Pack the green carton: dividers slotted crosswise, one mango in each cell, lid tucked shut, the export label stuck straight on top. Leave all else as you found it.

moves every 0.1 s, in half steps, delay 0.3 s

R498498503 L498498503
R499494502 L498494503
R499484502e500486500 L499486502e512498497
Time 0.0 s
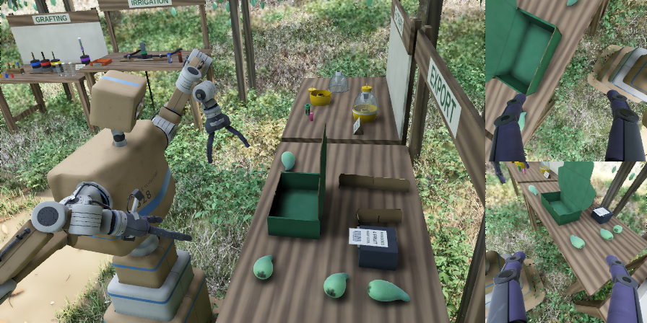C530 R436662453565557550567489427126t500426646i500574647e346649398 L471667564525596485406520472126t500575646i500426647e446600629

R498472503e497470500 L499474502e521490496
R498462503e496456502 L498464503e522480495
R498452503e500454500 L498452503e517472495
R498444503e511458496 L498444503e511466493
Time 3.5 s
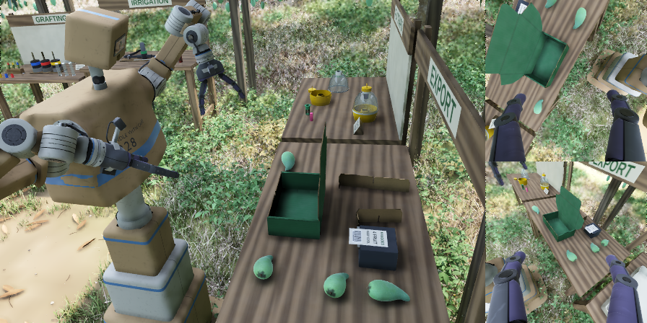C530 R436615453564558551565493425126t500426646i500574647e344597399 L471619564525596486406520472126t500575646i500426647e450556627

R505510504532526528500e511502496
R506512505535530530500e512502497
R508514503539534534500e517508495
R509516502543538539500e518510494
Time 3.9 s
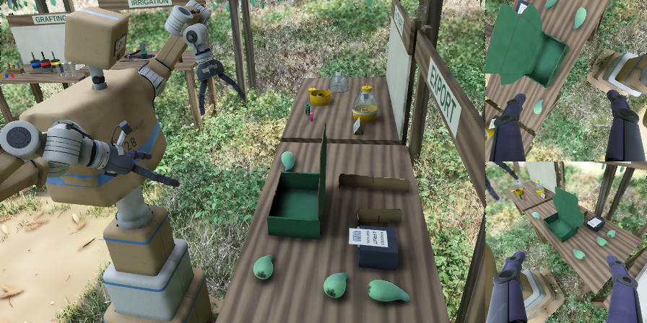C530 R438617453563558552553516417126t500426646i500574647e345598398 L471619564525596486406520472126t500575646i500426647e450556627

R509516502548540543500
R509522502549544547500
R509522502553548550500
R509526502557552553500
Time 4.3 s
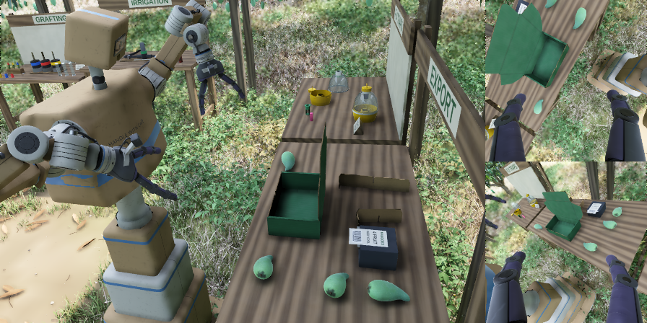C530 R440620454560559554523551417126t500426646i500574647e349599397 L471619564525596486406520472126t500575646i500426647e450556627

R507528501559554557500
R506530499559558560500
R508532499563560563500e517522495
R507534498563562565500e515528497
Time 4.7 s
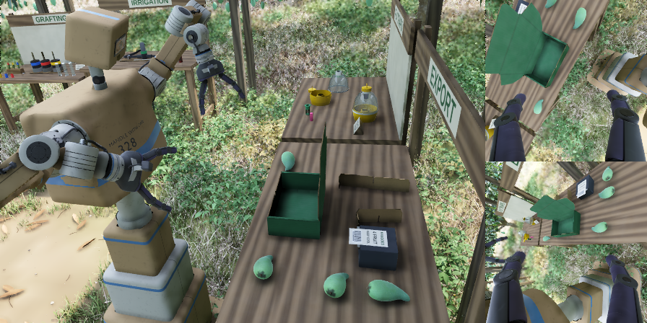C530 R442626454558559556474579444126t500426646i500574647e352603396 L471619564525596486406520472126t500575646i500426647e450556627

R505538497566564568500e515532497
R504538495566568571500e510534500
R501542496566568571500e503528500
R499544494567570574500
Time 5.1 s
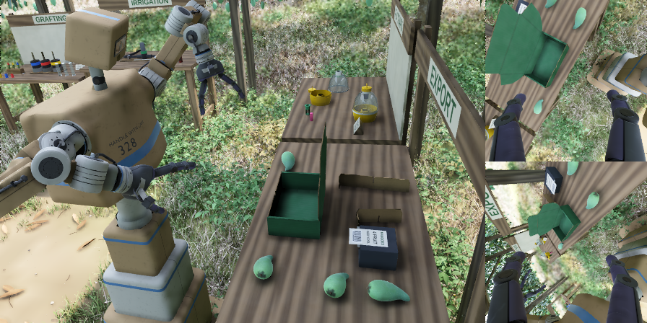C530 R444633453555559559427568500126t500426646i500574647e354607395 L471619564525596486406520472126t500575646i500426647e450557627

R496544492565570572500
R495544491564570574500e498528503
R490548490565572575500e492522504
R490548490564570574500e491522505
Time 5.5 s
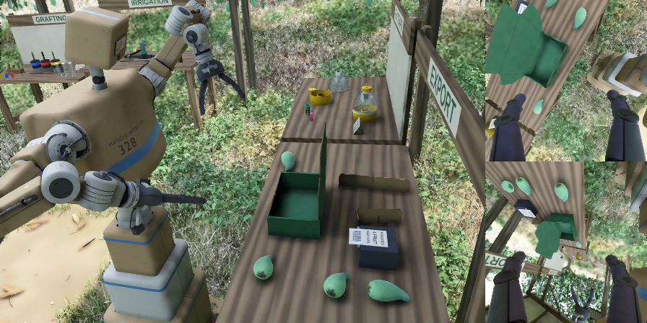C530 R445642451554559561421511560126t500426646i500574647e355614396 L471619564525596486406520472126t500575646i500426647e450556627

R487550487561572574500e489528507
R486550486560572573500e487524507
R483548486556570570500e484520508
R480546487556568568500e481516508
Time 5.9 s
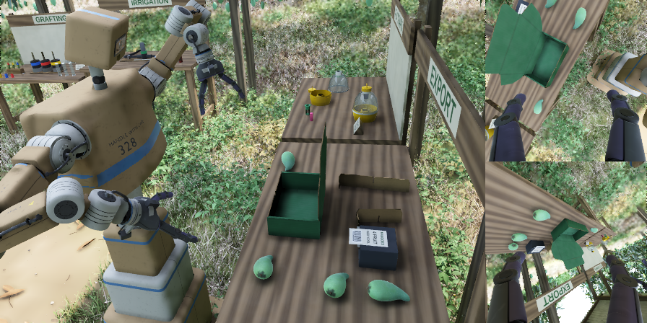C530 R444653449553559561471445578126t500426646i500574647e353620397 L471618564525596486406520472126t500575646i500426647e450556627

R478548485555568566500e481516508
R476546486550564563500e481514508
R474544484547562560500e480514509
R474540484544560558500e483512509
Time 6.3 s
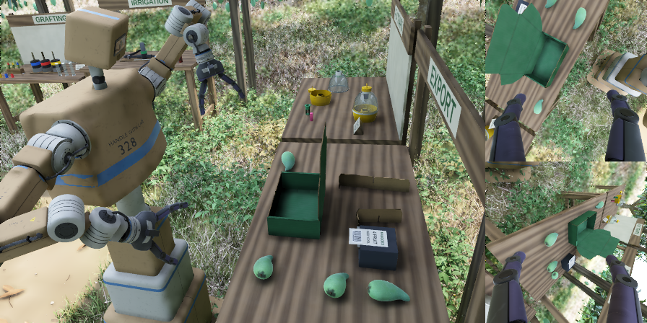C530 R441663445553561559539421547126t500426646i500574647e349625399 L471619564525596486406520472126t500575646i500426647e450556627

R474538487540558552500e481506508
R473536489537554550500e481504508
R473534489535550546500e481504508
R474528487530546542500e485504506
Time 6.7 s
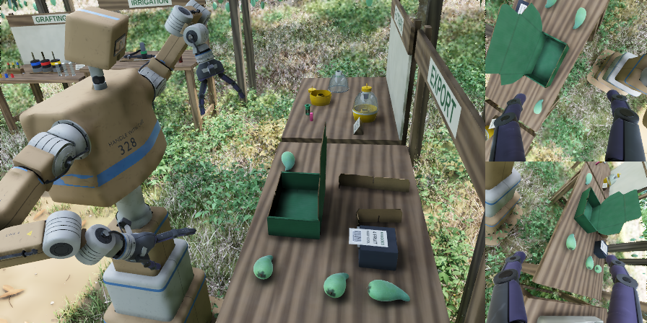C530 R436673441552564557580440495126t500426646i500574647e344628401 L471619564525596486406520472126t500575646i500426647e450556627

R475526490525542536500e485502506
R478522493521538532500e488502506
R479518494517530527500e492500504
R484514495515526522500e493500502
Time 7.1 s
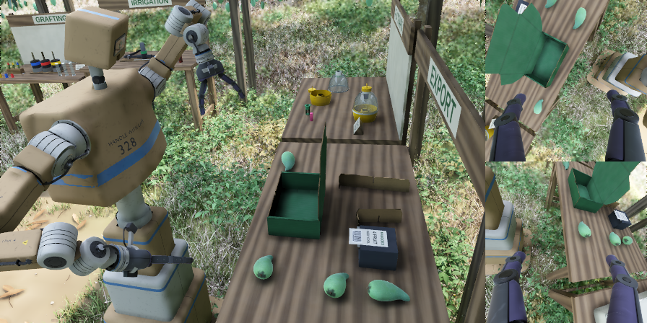C530 R431680438551567555585473455126t500426646i500574647e340629403 L471619564525596486406520472126t500575646i500426647e450556627

R487510494512520517500e493498502
R488506498508514512500e496498502
R493502499505508507500
hold
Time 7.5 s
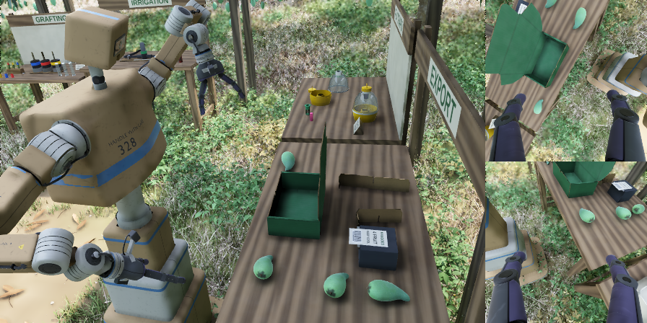C530 R428684436550569553576495435126t500426646i500574647e338629404 L471619564525596486406520472126t500575646i500426647e450556627

hold
hold
hold
hold
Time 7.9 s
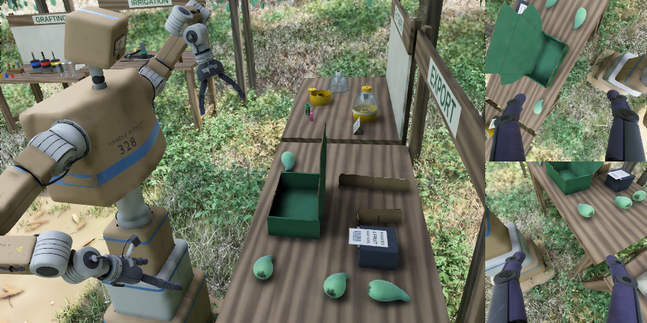C530 R427685436549569552573500431126t500426646i500574647e338629404 L471619564525596486406520472126t500575646i500426647e450556627

R496494505
hold
hold
R499496504
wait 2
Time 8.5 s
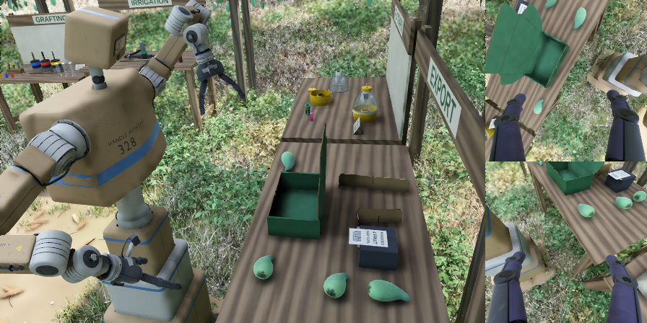C530 R426685436549569552573500431126t500426646i500574647e338629404 L471619564525596486406520472126t500575646i500426647e450556627

hold
L499498502497496500500
L500498500496490502500
L502498501493484505500
L501498498491476505500
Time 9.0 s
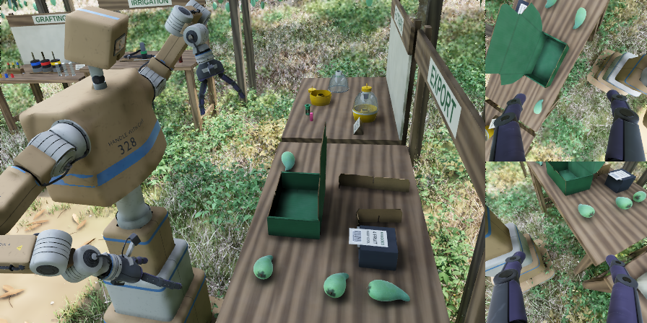C530 R426685436549569552573500432126t500426646i500574647e338629404 L471619564525596485407520471126t500575646i500426647e450556627

L501498498488470508500
L502496497485464509500
L504496495484458510500
L505498494483452512500
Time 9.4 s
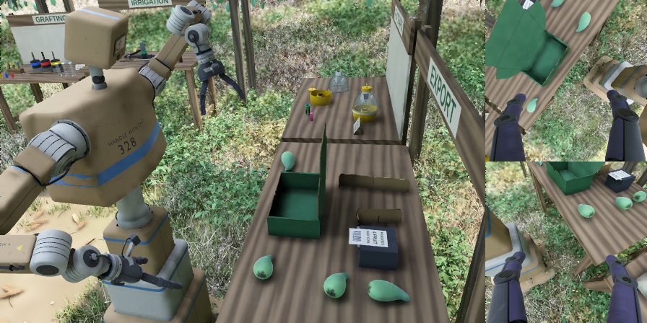C530 R426685436549569552573500432126t500426646i500574647e338629404 L471619563524596483412514455126t500575646i500426647e451557628

L505498494480446515500
L508498493478440518500
L509498495478434521500
L511496493477430523500
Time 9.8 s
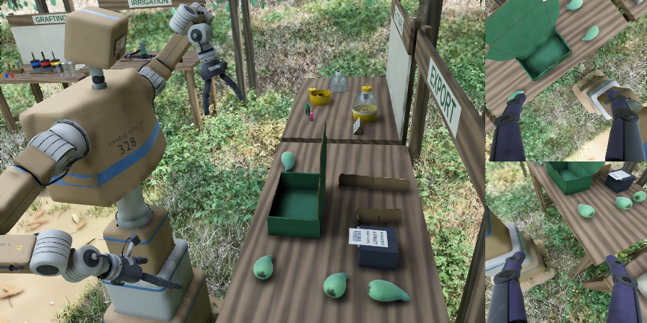C530 R426685436549569552573500432126t500426646i500574647e338629404 L473618561521595479431500427126t500575646i500426647e452559628

L512496492474422526500e506512505
L512496492475420528500e505512507
L513496493475414531500
L515498494475412534500
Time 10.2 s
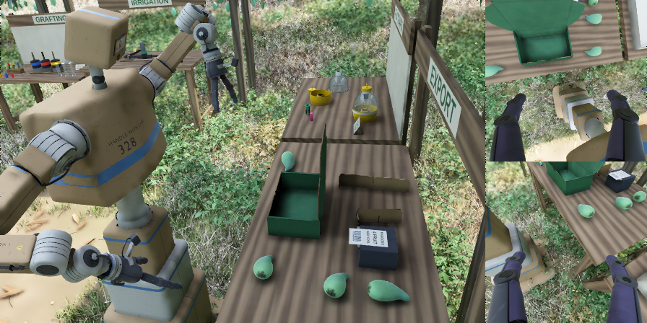C530 R426685436549569552573500431126t500426646i500574647e338629404 L475618559518595473476478405126t500575646i500426647e454562630

L517498495476408537500
L519498495474406538500
L521498496475404541500e508518509
L522498497475402544500e507518511
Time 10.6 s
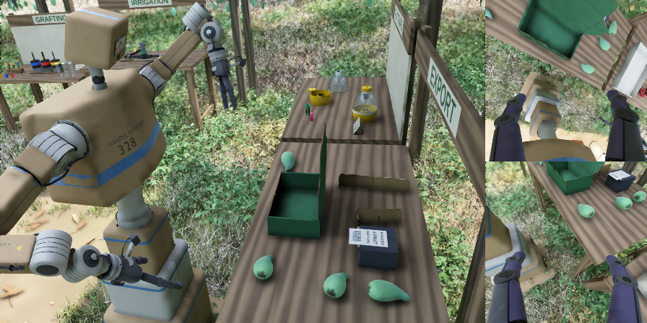C530 R426685436549569552573500431126t500426646i500574647e338629404 L478618557514593466542464417126t500575646i500426647e457566631

L522498497477400548500e508518509
L523500500479400549500e509520507
L524500502477400551500e508522509
L526502503478400554500e510524510
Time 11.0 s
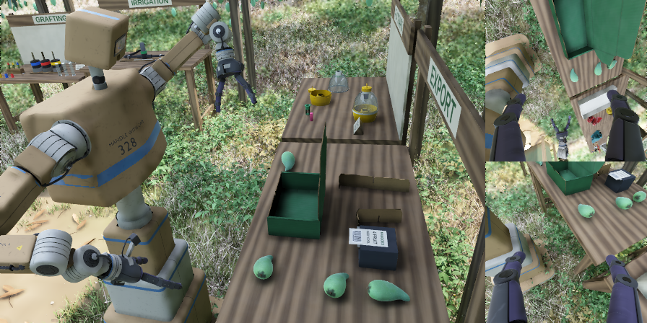C530 R426685436549569552573500432126t500426646i500574647e338629404 L483618555511590459593476472126t500575646i500426647e458570633

L527502504479400555500e508522509
L526502506481400556500e508522509
L525504507481404556500e507522508
L527504508481404556500e505522509
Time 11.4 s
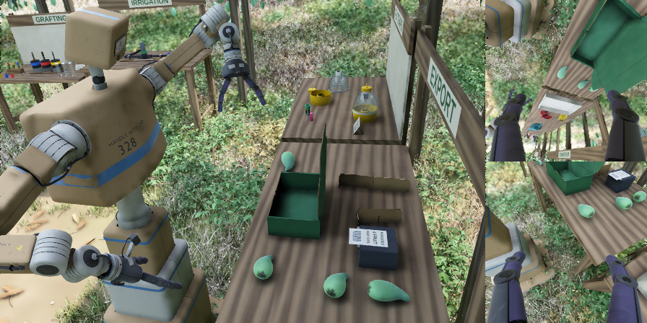C530 R426685436549569552573500432126t500426646i500574647e338629404 L489618555509587452590514542126t500575646i500426647e460574635

L528504510481408556500e507522508
L528504510481412556500e507522508
L527506511484414556500e505518507
L526508513484416556500e505516504
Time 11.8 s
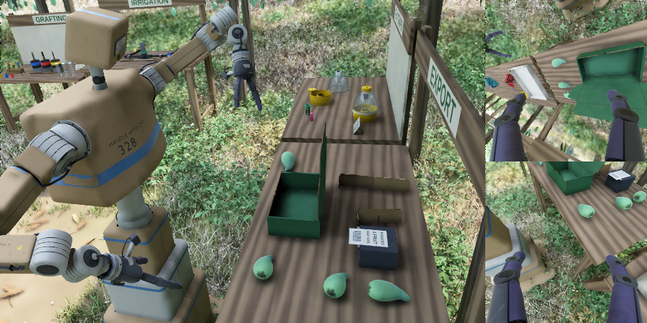C530 R426685436549569552573500432126t500426646i500574647e338629404 L495620556509584446532549581126t500575646i500426647e461578637

L524506514485420554500e503516505
L523506513486426550500e502516507
L522506515485432547500e502516507
L520508513487436546500e502516507
